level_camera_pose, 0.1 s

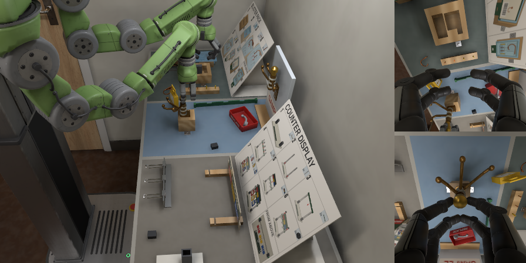R -35 739 969, 0 100 0, -9 0 100, 21, tips 19 -18 146, 18 19 147, -18 6 142, -18 -6 142. L 28 706 1196, 0 100 0, 99 0 -16, 32, tips 18 24 130, 18 -24 130, -18 -24 131, -18 24 130. Base. Camera 887, 0 69 73, 100 0 0
R491685492500600500491500600021t500500500i500500500m500500500r500500500 L507677549500600500599500484032t500500500i500500500m500500500r500500500 B500500500

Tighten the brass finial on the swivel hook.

R491685490500600500542500591006t499517493i500475489m500489495r500511495
